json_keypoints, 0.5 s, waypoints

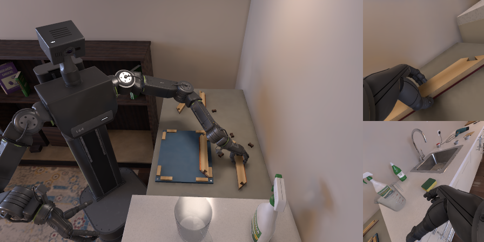R 544 -181 234, 16 88 -44, 92 -29 -25, 81, tips 13 -10 103, 18 89 104, 3 90 105, -11 90 102, -24 88 86. L 633 487 6, 27 2 -96, -70 -68 -21, 33, tips 12 -17 104, 20 -62 105, 5 -64 105, -8 -34 51, -18 -33 47. Base. Camera 943 -173 881, -56 50 -66, 67 74 -1
{"right": {"points": [524.8, -287.1, 287.3, 497.8, -166.4, 246.9, 590.7, -196.0, 221.9], "thumb": [12.5, -10.3, 103.3], "index": [17.8, 89.0, 104.3], "middle": [3.3, 89.6, 105.3], "ring": [-10.5, 89.9, 102.2], "little": [-23.7, 87.9, 85.8]}, "left": {"points": [600.7, 484.5, 121.3, 614.7, 468.4, 0.3, 651.9, 504.6, 11.4], "thumb": [12.3, -17.1, 104.2], "index": [19.6, -61.8, 104.9], "middle": [5.1, -63.8, 105.0], "ring": [-8.1, -33.5, 51.4], "little": [-17.5, -32.7, 46.5]}, "base": [0.0, 0.0, 0.000]}

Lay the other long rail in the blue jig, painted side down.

{"right": {"points": [525.1, -286.7, 287.4, 498.2, -166.1, 246.8, 591.1, -195.6, 222.0]}, "left": {"points": [601.0, 485.2, 156.8, 620.3, 474.1, 37.4, 647.0, 500.2, 45.4], "thumb": [13.5, -32.8, 100.9], "index": [19.0, -55.3, 104.1], "middle": [4.7, -53.2, 102.1], "ring": [-8.0, -34.0, 48.6], "little": [-17.7, -34.1, 43.7]}, "base": [0.1, 0.1, 0.000]}
